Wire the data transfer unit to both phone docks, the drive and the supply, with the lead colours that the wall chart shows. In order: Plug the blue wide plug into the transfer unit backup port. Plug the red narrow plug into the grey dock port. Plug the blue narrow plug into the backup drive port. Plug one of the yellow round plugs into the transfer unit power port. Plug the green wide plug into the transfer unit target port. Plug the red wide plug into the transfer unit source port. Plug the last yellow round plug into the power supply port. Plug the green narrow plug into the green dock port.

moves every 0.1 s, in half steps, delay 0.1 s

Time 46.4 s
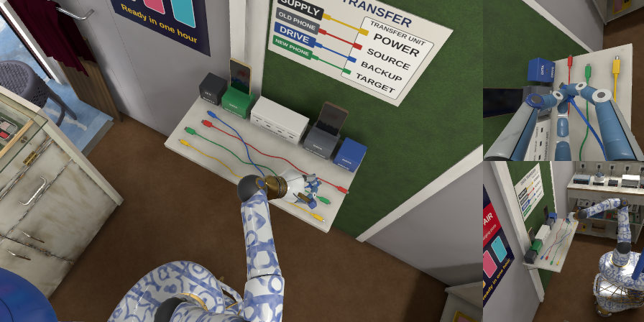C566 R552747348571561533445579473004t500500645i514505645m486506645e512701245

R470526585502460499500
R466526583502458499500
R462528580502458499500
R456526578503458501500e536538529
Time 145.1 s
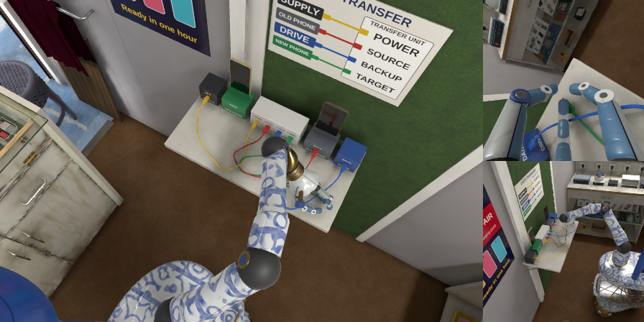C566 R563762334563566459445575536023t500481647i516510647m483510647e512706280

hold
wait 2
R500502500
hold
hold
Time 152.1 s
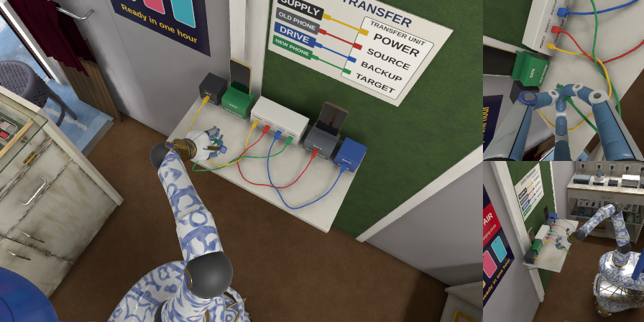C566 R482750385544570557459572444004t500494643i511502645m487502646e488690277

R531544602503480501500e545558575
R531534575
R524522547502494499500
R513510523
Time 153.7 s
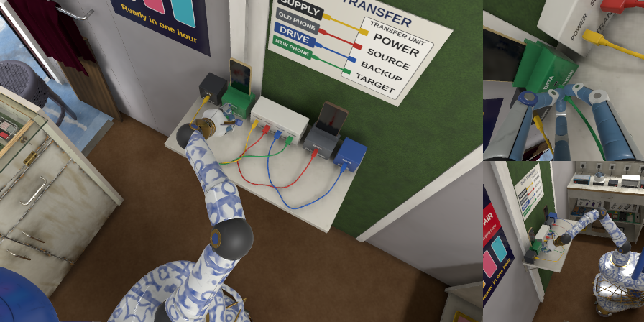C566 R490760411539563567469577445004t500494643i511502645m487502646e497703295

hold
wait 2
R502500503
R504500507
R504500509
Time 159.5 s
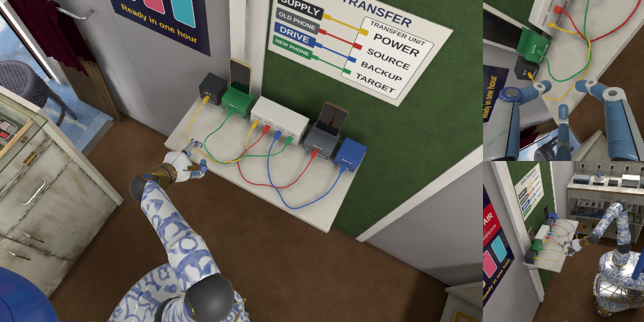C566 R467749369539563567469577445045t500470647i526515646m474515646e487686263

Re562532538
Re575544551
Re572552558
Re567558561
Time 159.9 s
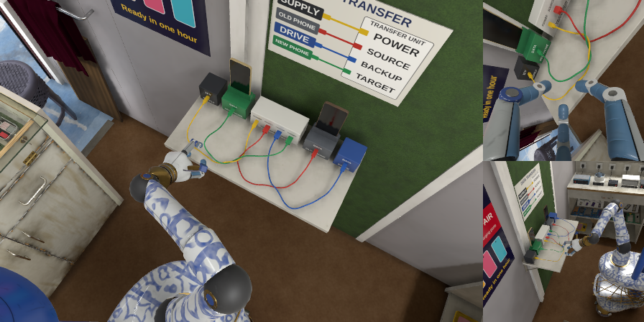C566 R467749369539563567469577445045t500470647i526515646m474515646e497692269

Re560564566
Re553570568
Re544572569
Re526552550
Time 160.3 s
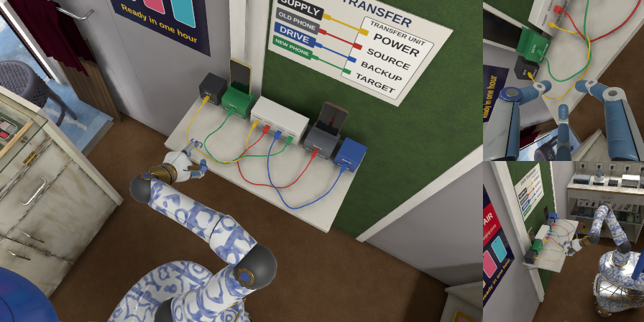C566 R467749369539564567469577445045t500470647i526515646m474515646e511706282

hold
R499500498
hold
hold
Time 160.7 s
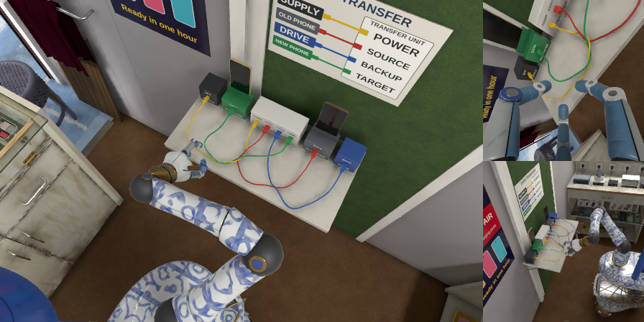C566 R467749369539564567469577445045t500470647i526515646m474515646e514712288

R511500476
R523500451
R537498425e542520448
R542498412e544516422
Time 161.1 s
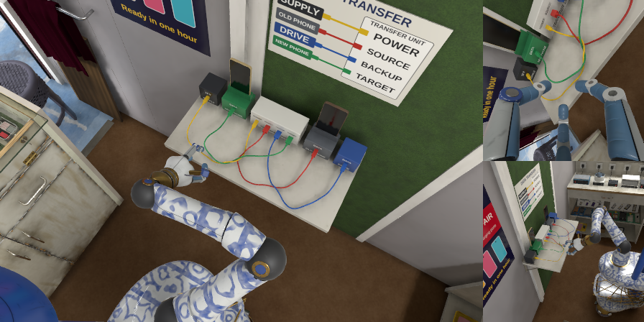C566 R468749366539563567469577445045t500470647i526515646m474515646e517713284

R541500413e536506409
R532500428e525508426
R519500461
hold
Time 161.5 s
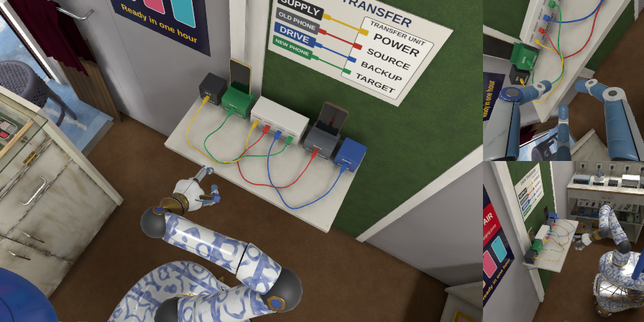C566 R477749347539563568469578445045t500470647i526515646m474515646e525716268

hold
hold
hold
hold
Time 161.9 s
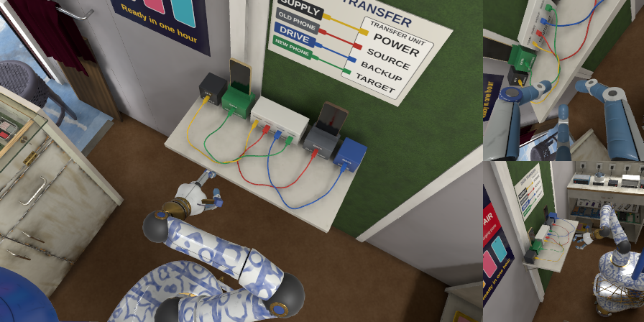C566 R478749345539563567469578445045t500470647i526515646m474515646e526717267

hold
hold
hold
hold
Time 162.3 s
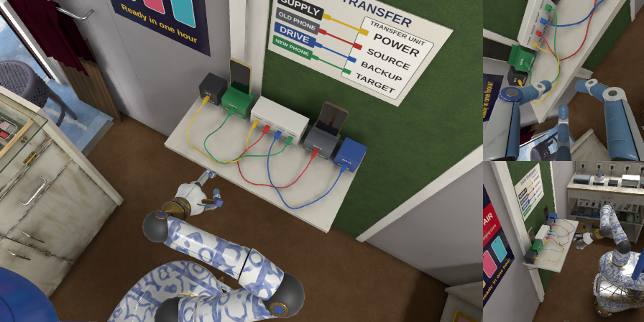C566 R478749345539563567469577445045t500470647i526515646m474515646e526717267

hold
hold
hold
hold
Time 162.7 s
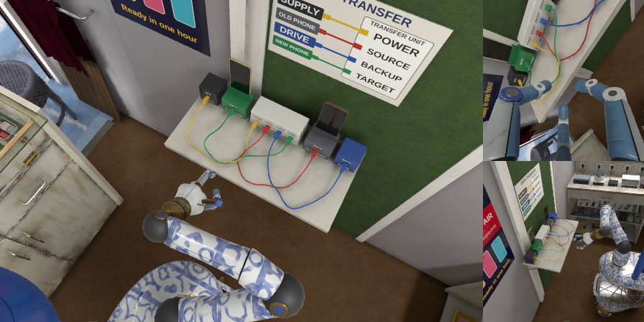C566 R478749345539563567469577445045t500470647i526515646m474515646e526717267

done
